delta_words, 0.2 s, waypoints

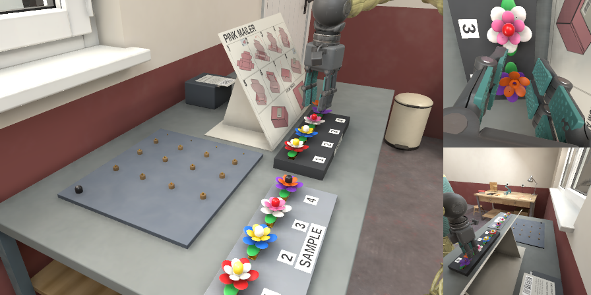R 257 320 858, -1 100 -1, -69 0 72, 34. Base. Camera 404, 0 48 88, 100 -1 0

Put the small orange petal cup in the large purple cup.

R right 3 down 1 away 3 tipaway 0 close 1 B500500500
